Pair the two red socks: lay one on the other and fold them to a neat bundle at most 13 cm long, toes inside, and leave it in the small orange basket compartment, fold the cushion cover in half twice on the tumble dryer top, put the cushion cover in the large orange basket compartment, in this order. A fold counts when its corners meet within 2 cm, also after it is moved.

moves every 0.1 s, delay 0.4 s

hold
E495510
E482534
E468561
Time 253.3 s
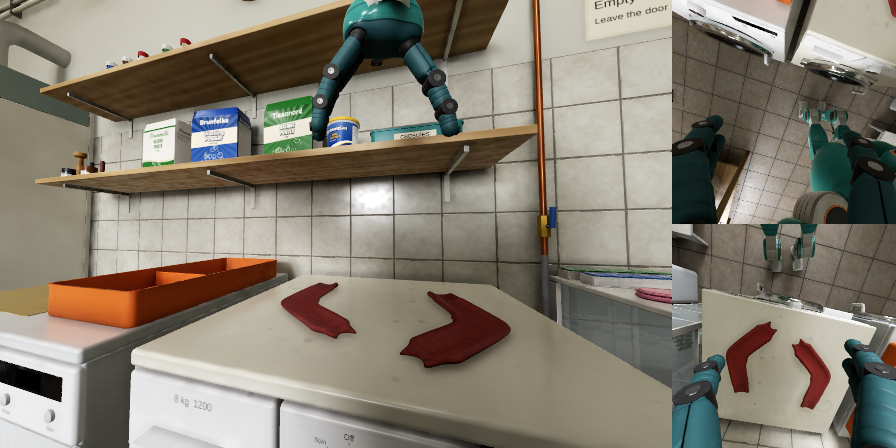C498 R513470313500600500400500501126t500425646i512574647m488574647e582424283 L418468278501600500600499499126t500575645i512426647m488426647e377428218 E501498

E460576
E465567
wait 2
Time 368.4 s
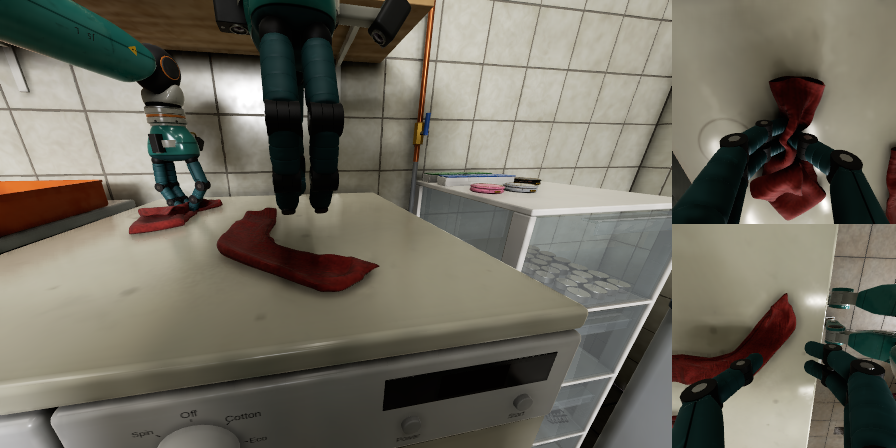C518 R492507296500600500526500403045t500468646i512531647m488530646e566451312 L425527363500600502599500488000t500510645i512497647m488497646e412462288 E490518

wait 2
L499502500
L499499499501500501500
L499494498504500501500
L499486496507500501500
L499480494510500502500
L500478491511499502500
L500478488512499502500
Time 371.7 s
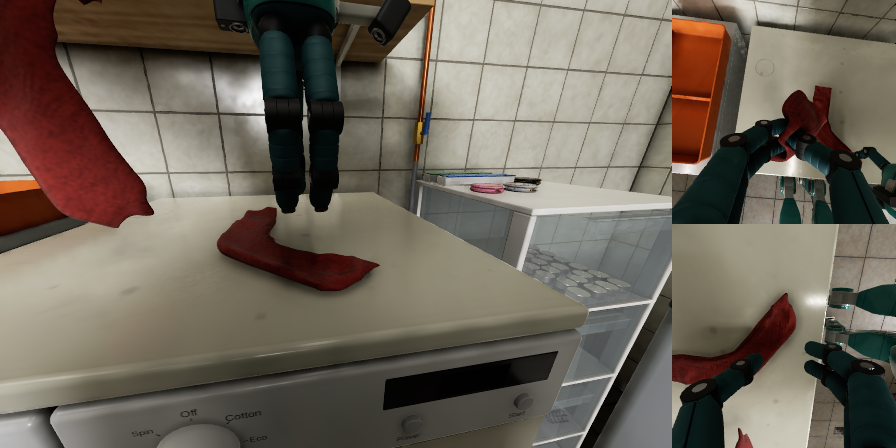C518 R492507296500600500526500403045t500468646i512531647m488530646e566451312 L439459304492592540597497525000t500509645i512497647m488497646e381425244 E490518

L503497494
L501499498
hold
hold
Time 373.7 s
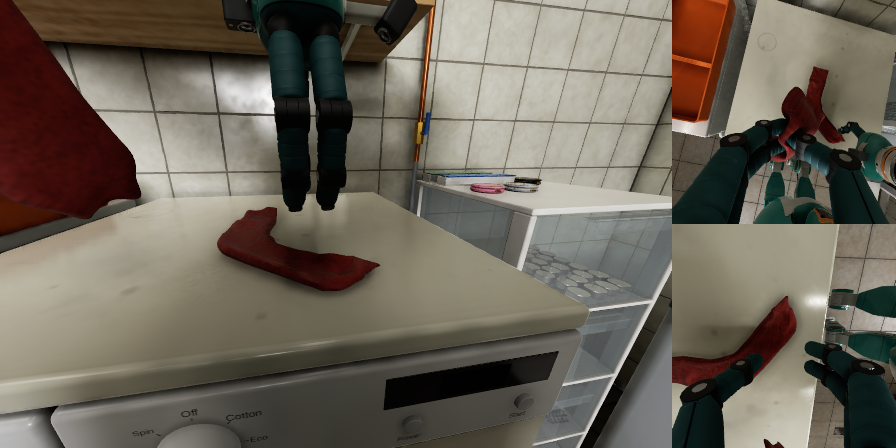C518 R495507297500600500526500403045t500468646i512531647m488530646e569451312 L447454294494594533594494533000t500509645i512497647m488497646e384421245 E490518

R544498514 L534507500
R540497512500501500500 L534506500
R530498509500501500500 L535506500500500499500
R518499506500501499500 L534506500
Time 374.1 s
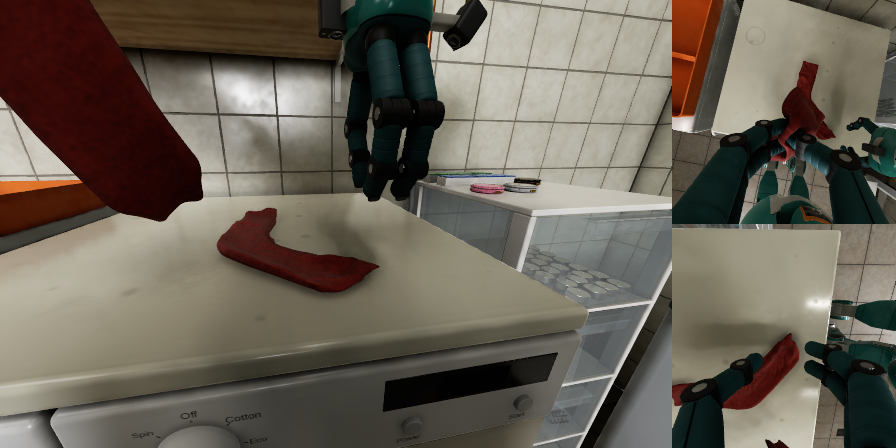C518 R513506303500600500523500403045t500468646i512531647m488530646e588451307 L460457293493594533594495533000t500509645i512497647m488497646e393416252 E490518

R508499503 L531507500e527492512
L528508500
L523508499
R500500500 L518508499
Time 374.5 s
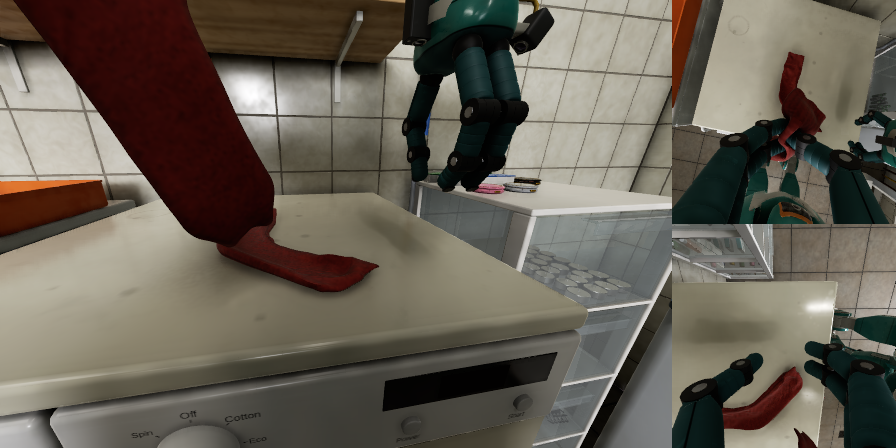C518 R526505307500600500521500402045t500468646i512531647m488530646e601451300 L476460293494594533594494533000t500509645i512497647m488497646e405412260 E490518

Re501496499 L515508500
L513507500
L510506500
L506505500
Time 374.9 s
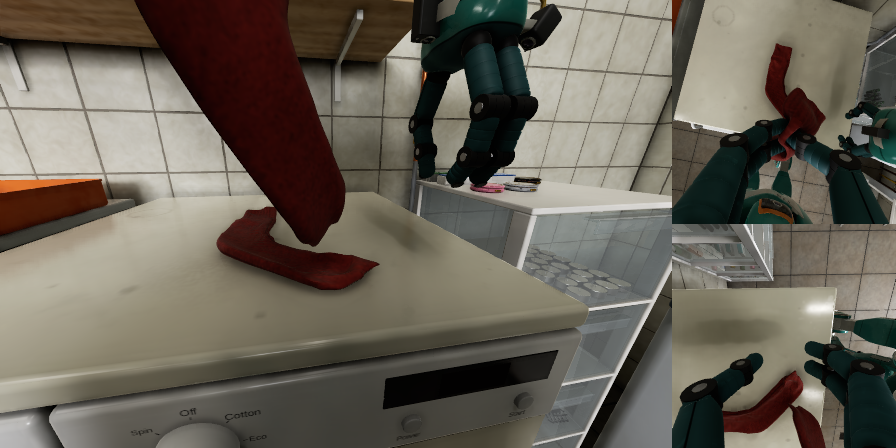C518 R527504307500600500521500402045t500468646i512531647m488530646e602450300 L486463293494594534594494533000t500509645i512497647m488497646e415410265 E490518

hold
hold
L500500500
hold
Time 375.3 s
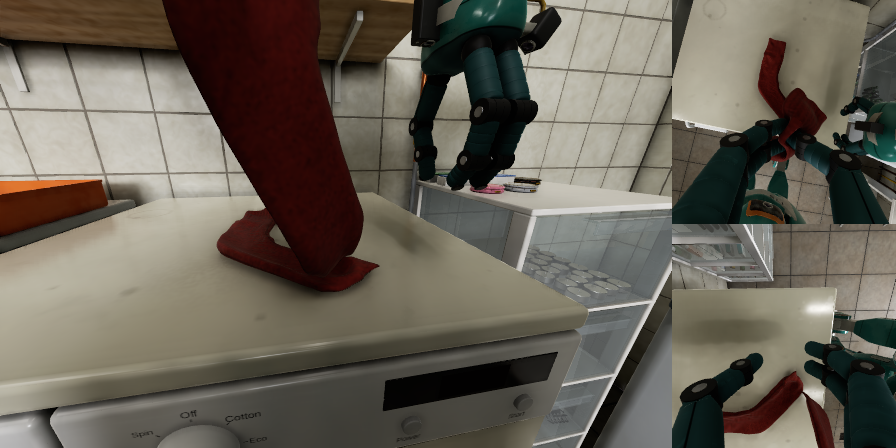C518 R527505307500600500521500402045t500468646i512531647m488530646e602450300 L491466293494594534594494533000t500509645i512497647m488497646e419410267 E490518

hold
hold
hold
hold
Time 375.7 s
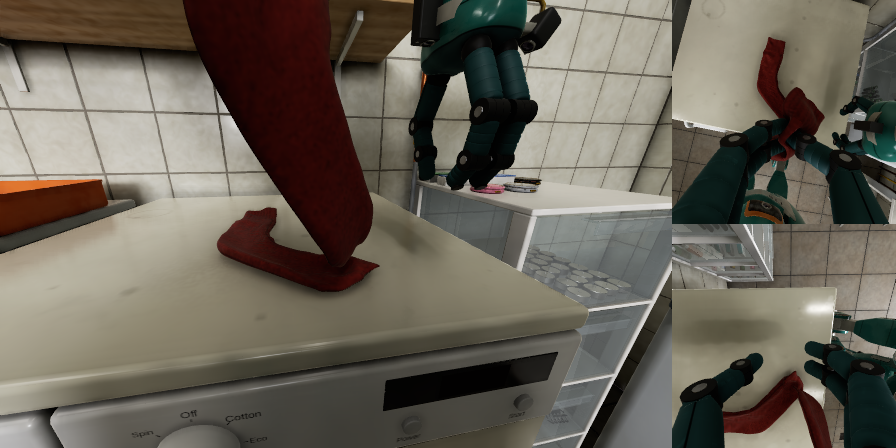C518 R527505307500600500521500402045t500468646i512531647m488530646e602450300 L491467293494594534594494533000t500509645i512497647m488497646e419410267 E490518

hold
hold
hold
hold
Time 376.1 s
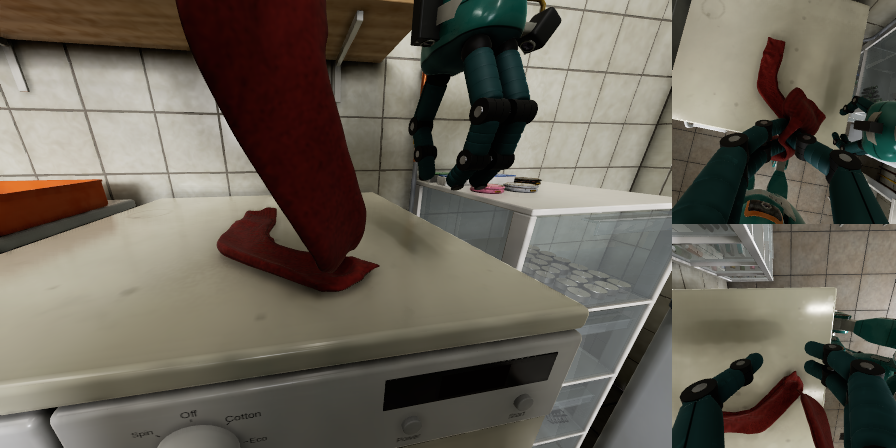C518 R527505307500600500521500402045t500468646i512531647m488530646e602450300 L491467293494594534594494533000t500509645i512497647m488497646e419410267 E490518

hold
hold
hold
hold
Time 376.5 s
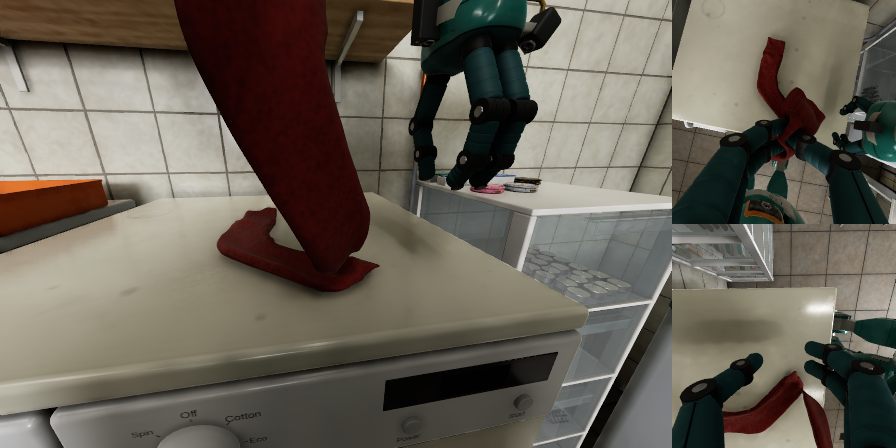C518 R527505307500600500521500402045t500468646i512531647m488530646e602450300 L491467293494594534594494533000t500509645i512497647m488497646e419410267 E490518

hold
L502500500
L504501500500499500500
L506502500
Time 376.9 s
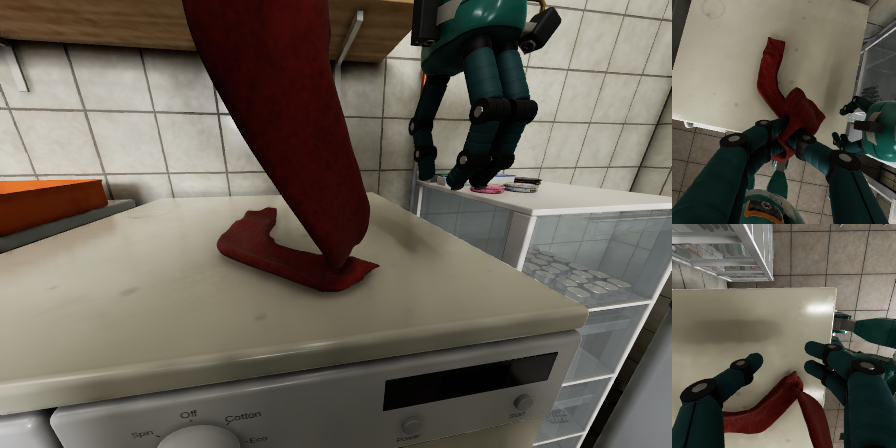C518 R527505307500600500521500402045t500468646i512531647m488530646e602450300 L491467293494594534594494533000t500509645i512497647m488497646e419410267 E490518

L508502500e508504507
L509502500500499500500e509506509
L509503501e508506509
L505503503e504505506
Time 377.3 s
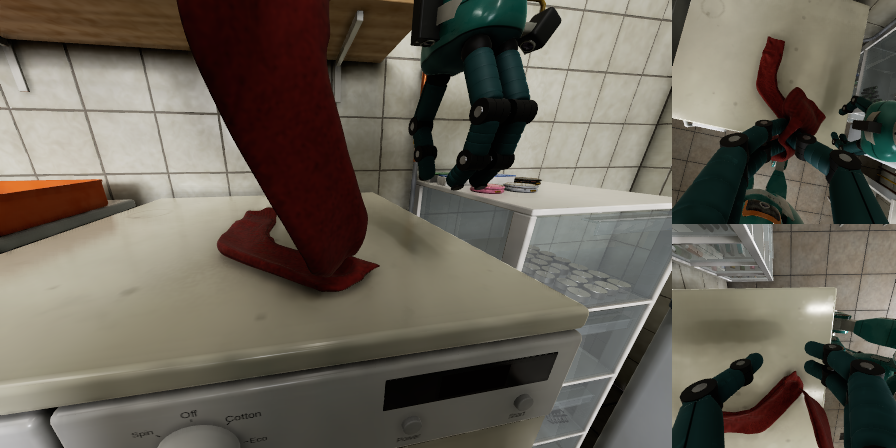C518 R527505307500600500521500402045t500468646i512531647m488530646e602450300 L493467293494594534594494534000t500509645i512497647m488497646e421410267 E490518

L500504506500500499500
L496506509
L494506511499500500500
L493507512
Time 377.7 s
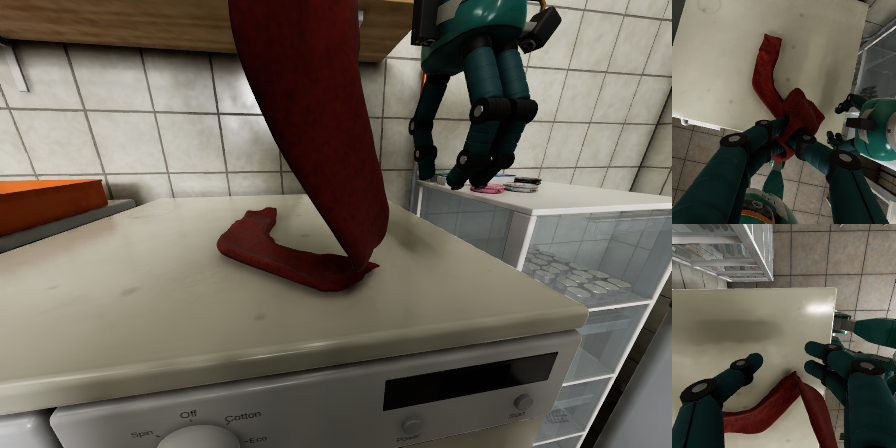C518 R527505307500600500521500402045t500468646i512531647m488530646e602450300 L496468294494594534594494535000t500509645i512497647m488497646e424412271 E490518

L491509512499500500500
L490512513498500499500
L490514514498500499500
L491515515498500500500
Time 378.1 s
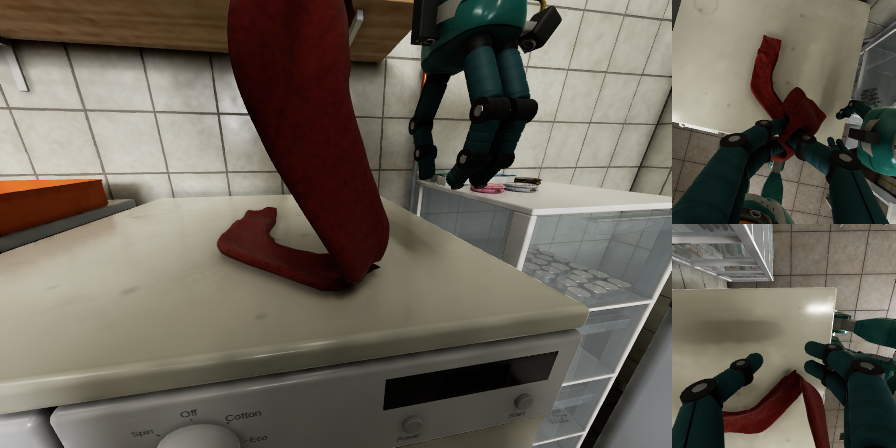C518 R527505307500600500521500402045t500468646i512531647m488530646e602450300 L494471298494594532594494535000t500509645i512497647m488497646e422415273 E490518

L490515515498500500500
L489516516
L489518516499500499500
L489519516498501499500
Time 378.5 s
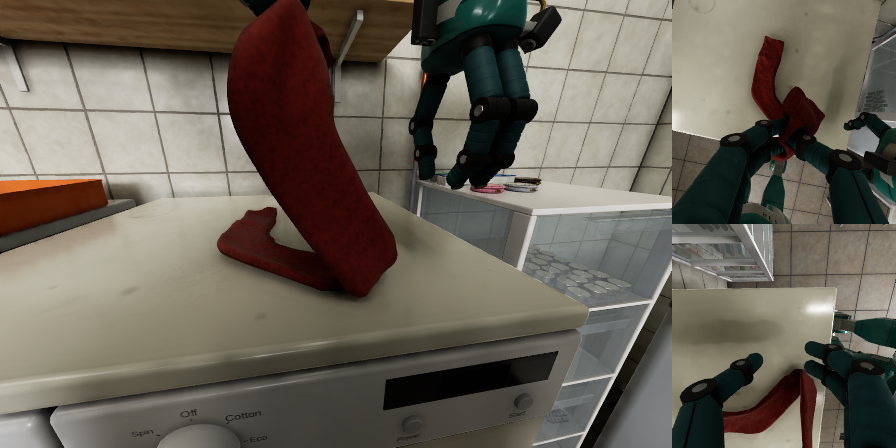C518 R527505307500600500521500402045t500468646i512531647m488530646e602450300 L489477304495595529594495535000t500509645i512497647m488497646e418420275 E490518

L489519516498501500500
L489518516498500500500e494510503
L489516515498500500500
L491513511
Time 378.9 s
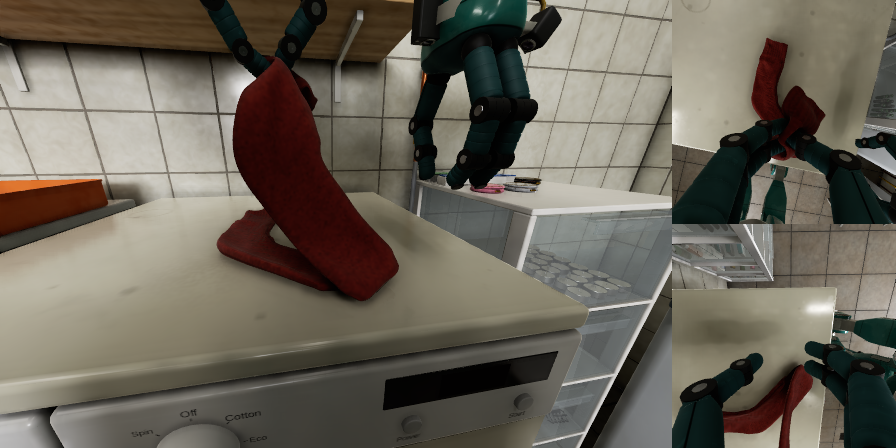C518 R527505307500600500521500402045t500468646i512531647m488530646e602450300 L484485311496596527594495535000t500509645i512497647m488497646e414426277 E490518

L495509508
hold
L500501501
hold
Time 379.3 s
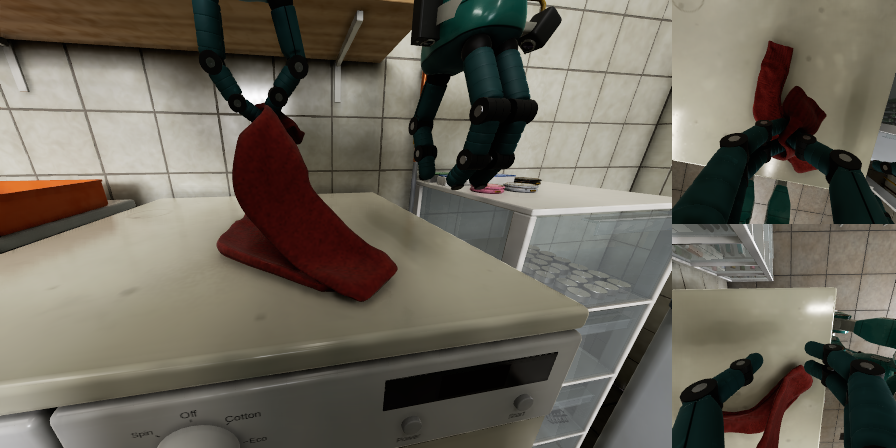C518 R527505307500600500521500402045t500468646i512531647m488530646e602450300 L480492317495597524594496534000t500509645i512497647m488497646e411431278 E490518

hold
hold
hold
hold
